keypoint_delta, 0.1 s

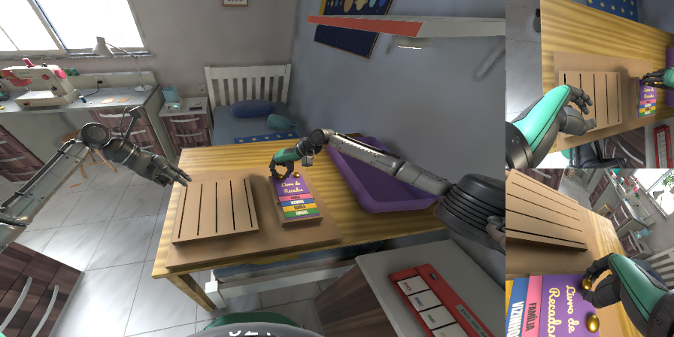R 109 472 461, 0 100 -1, -90 1 43, 17, tips 14 31 124, 24 64 126, 7 63 125, -10 40 63, -21 39 57. L -206 369 342, 82 45 -35, 11 -73 -67, 21, tips 11 -37 124, 21 -80 125, 4 -67 125, -10 -40 66, -22 -39 59. Base. Head -2 41. Camera 557, 0 69 73, 100 0 0

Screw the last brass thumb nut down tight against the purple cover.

R500500498480501500516501500t503511497i499492498m499494498r500500498l500500498 L499500500t500500500i499500500m500500500r500500500l500500501 B500500500
